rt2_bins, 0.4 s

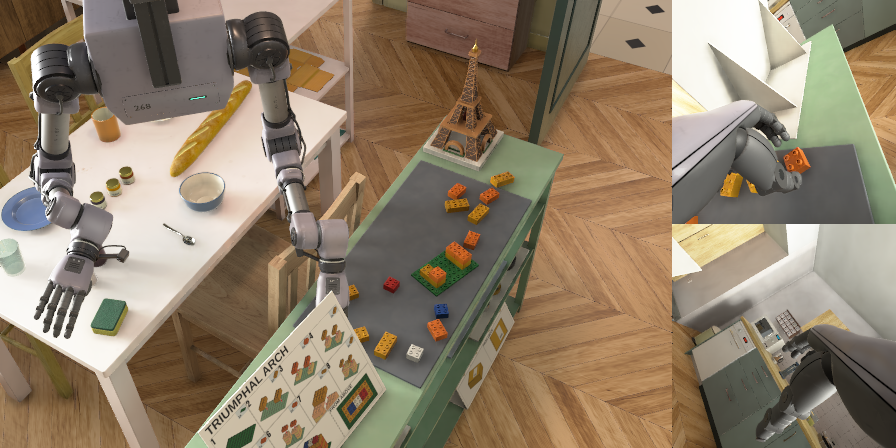R 454 -292 1104, 54 -45 -71, 79 -1 61, 96, tips 15 -12 123, 26 105 124, 5 106 125, -16 106 122, -40 102 103. L 395 258 846, 0 -1 -100, -96 28 0, 47, tips 15 -16 125, 23 -78 125, 5 -79 126, -11 -40 66, -27 -38 59. Base. Camera 1492 52 2356, -67 15 -72, 24 97 -3

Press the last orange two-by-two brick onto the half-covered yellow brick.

0 128 128 128 128 128 128 0 128 128 128 128 128 128 128 128 128 128 128 128 128 128 128 129 126 122 128 128 130 129 128 128 128 128 128 128 128 128 128 128 128 128 128 128 128 128 128 128
